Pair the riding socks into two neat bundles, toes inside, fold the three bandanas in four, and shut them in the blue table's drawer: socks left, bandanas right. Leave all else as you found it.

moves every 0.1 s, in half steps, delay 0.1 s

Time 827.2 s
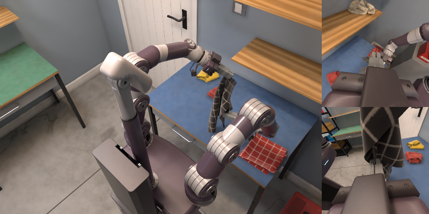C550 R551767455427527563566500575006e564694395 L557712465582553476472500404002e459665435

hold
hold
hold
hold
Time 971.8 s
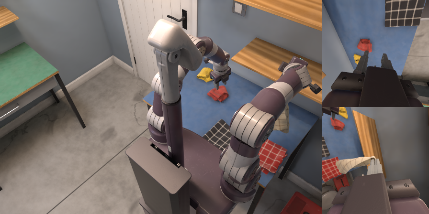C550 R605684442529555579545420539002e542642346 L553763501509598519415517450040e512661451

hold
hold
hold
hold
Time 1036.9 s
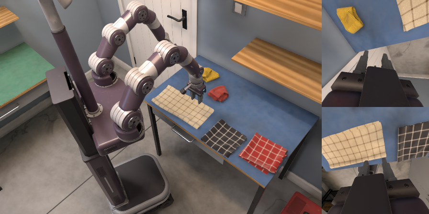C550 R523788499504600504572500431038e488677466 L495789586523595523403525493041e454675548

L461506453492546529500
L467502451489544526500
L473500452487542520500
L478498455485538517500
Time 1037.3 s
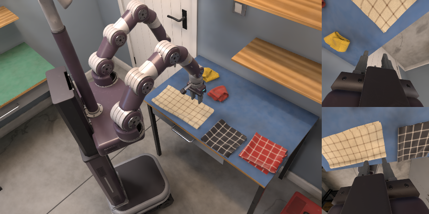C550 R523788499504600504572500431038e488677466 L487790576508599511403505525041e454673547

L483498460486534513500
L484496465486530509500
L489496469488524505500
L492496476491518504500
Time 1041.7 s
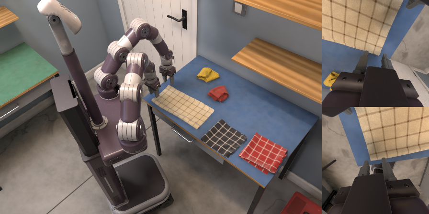C550 R460814538504600503573499432038e451706490 L483814565500600496416502554041e454697546

hold
R494504499 L504504502495504504503
R489508499 L506510505490506511494
R487514500500498500500 L507516508484508514500
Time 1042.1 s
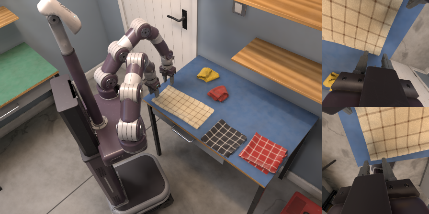C550 R459815538504600503573499432038e451706490 L483815566497600493417501556044e456700547

R487518500500496500500 L509522509480510517493
R489522499 L504526505480512517500
R492524498502498501500 L502526501483510516500
R495526497 L499526497491506509500
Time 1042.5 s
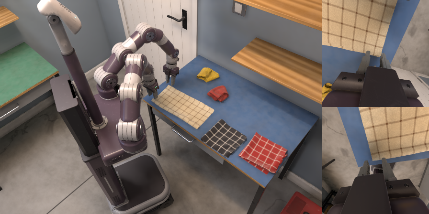C550 R457820539504600503575499433038e450710492 L485821567484597480422500562032e461712553

R499524497 L499526497496502503500
R499520497 L499520497
R499514497 L498514499
R499506497
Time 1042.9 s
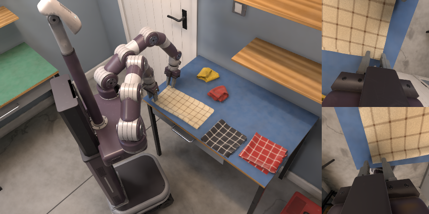C550 R456825539504600503575499434038e450713493 L485826567480595477423499563032e462717554

L499500497
hold
hold
hold
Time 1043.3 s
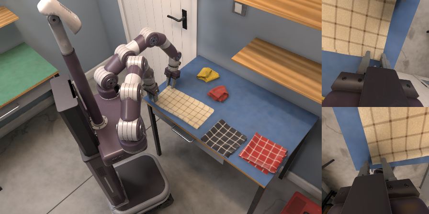C550 R456825539504600503575499434038e450713493 L485827567481595477423500563032e462717554

hold
hold
L501496498
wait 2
L499498497
hold
R498502499501498498500 L500500496501500498505
R498508499 L503504490
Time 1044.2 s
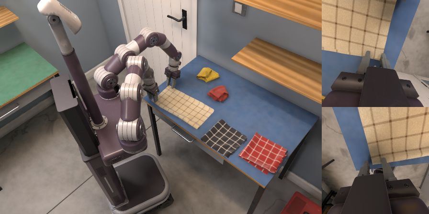C550 R456825539504600503575499434038e450713494 L485826567481595477423500563035e463717554

R499512497 L503506490
R499514497 L501510494
R501512498 L498510495501500498496
R501508498 L496510495
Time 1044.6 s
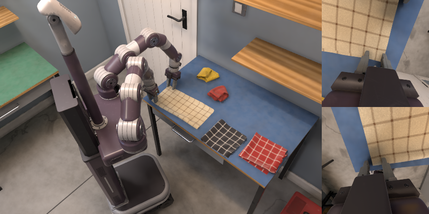C550 R456828539504600504575499434039e450716495 L485828566482596478423500563034e463717553

R501506498 L497508496
R499506497
R498506499 L497506496
hold
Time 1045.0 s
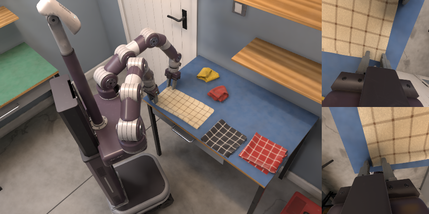C550 R456829539505600504575499434039e450717495 L485828566482596478423500563033e463717553

R501506498500500500500 L497504496499500502504
hold
R499504497 L497504496498500499497
hold
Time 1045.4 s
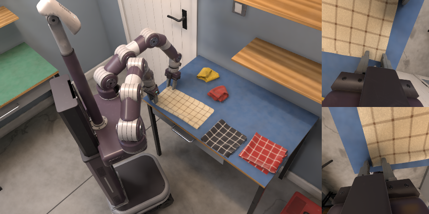C550 R456829539505600503575498434039e450717495 L485828566482596478423500563035e463717553

hold
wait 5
L500498496
L500492496
L502492501500498500500
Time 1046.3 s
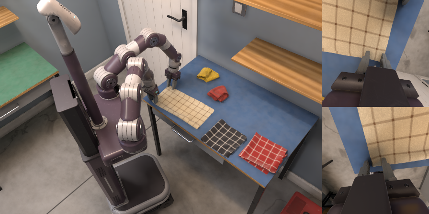C550 R456829539505600503575498434039e450717495 L485828566482596478423500563033e463717553

L504496505503498499500
L504502502
L501504498
hold
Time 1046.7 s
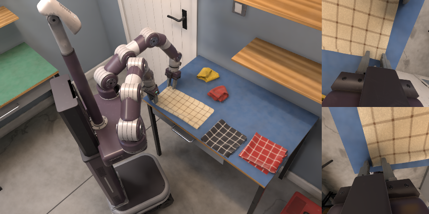C550 R456829539505600503575498434039e450717495 L486828567482596479422500563033e463717553

hold
hold
L498500499501500498500
L498502499
L498504499503502499500
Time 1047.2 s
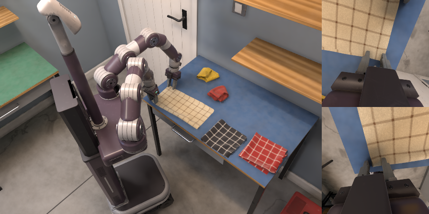C550 R456829539505600503575498434038e450717495 L486828567483596479422500563033e463717553

L496506498
L496506498500500500500
hold
hold
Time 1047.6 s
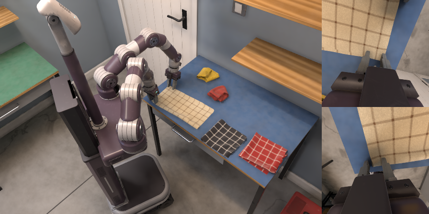C550 R456829539505600503575498434038e450717495 L486828567483596480422500563033e463717553

hold
L498504499
hold
hold
hold
L496506498
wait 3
L498504499
R501504498500500500496 L498504499500500500503
R502506496 L499504497500500500503
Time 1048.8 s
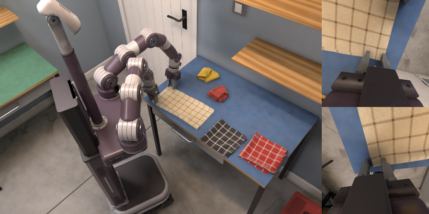C550 R457829539505600503575498434035e450717495 L486828567483597480422500563036e463717553

R502504496500500500497 L499506497500500500492
L500504496
R502504496502500501496 L500504496500500500491
R503504495 L504504493498500499495
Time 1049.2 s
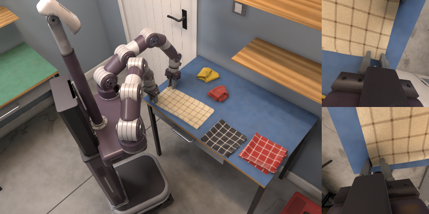C550 R457829538505600502575498434028e450717495 L486828567483597480422499563026e463717553

R503504495502500501495 L505504491498500499494
hold
R503506495500500500496 L504504493498502499497
R505504494 L504506493
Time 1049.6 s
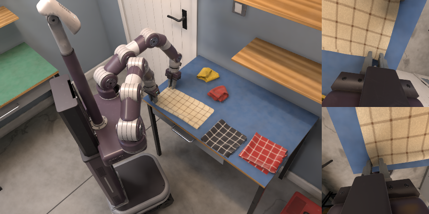C550 R457829538505600503575498434021e450716495 L487828566483597480422499563018e463717552

R506504492500500500495 L505506491498500499496
L506504492
R505506491498500499495 L506504492498500499496
R507506490
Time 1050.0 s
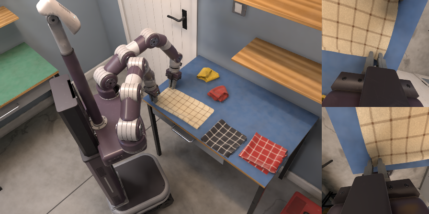C550 R458829538505600503575498434014e451716494 L487828566483596480422499563011e464717552

R507506490498500499495 L504506493500500500497
L505504491
R505506489499500497497 L505504491498500499497
L504506493
